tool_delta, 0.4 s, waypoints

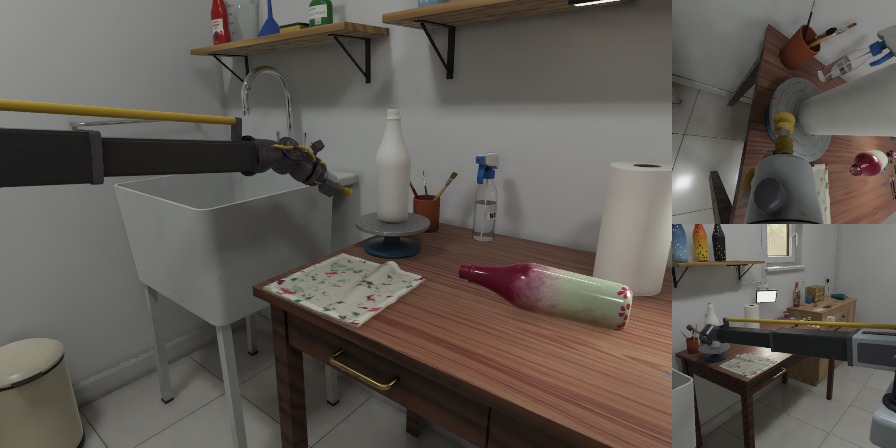R 26 231 1024, 75 54 38, 65 -70 -28, 40. Camera 366, -1 29 96, 100 3 0

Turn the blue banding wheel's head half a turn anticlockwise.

R502510541500500502500
